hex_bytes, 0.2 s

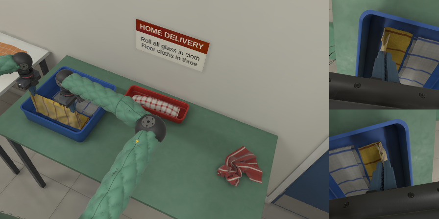R -380 1105 861, -2 100 -5, -41 -5 -91, 2. L -604 1106 961, -2 100 -5, 41 5 91, 2. Camera 2140, 6 78 63, 100 -8 0

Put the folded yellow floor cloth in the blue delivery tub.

7FC8A68AA7EA7FA800F8B8007648AC81A800800F8E
